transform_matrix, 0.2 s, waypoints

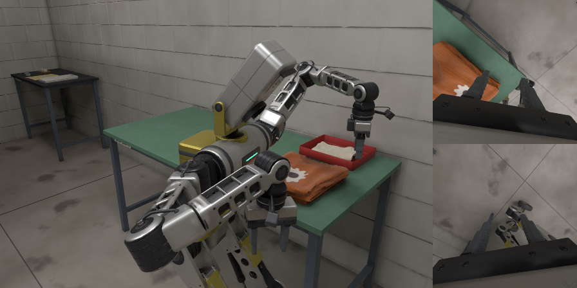R 297 -260 988, 0 0 -100, -76 -64 0, 59. L 372 294 1048, 1 2 -100, 27 -96 -1, 60. Base. Camera 563 -862 1506, -52 77 -36, 83 55 -2
right matrix: 0.644 -0.765 -0.001 0.297 -0.765 -0.644 -0.002 -0.260 0.000 0.002 -1.000 0.988; gripper: 0.059
left matrix: 0.963 0.268 0.010 0.372 0.268 -0.963 0.017 0.294 0.014 -0.014 -1.000 1.048; gripper: 0.060
base: 0.000 0.000 0.000

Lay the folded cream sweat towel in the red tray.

right matrix: 0.647 -0.762 -0.002 0.297 -0.762 -0.647 -0.001 -0.260 -0.001 0.002 -1.000 0.987
left matrix: 0.991 0.135 -0.005 0.394 0.135 -0.991 0.001 0.232 -0.005 -0.002 -1.000 1.042
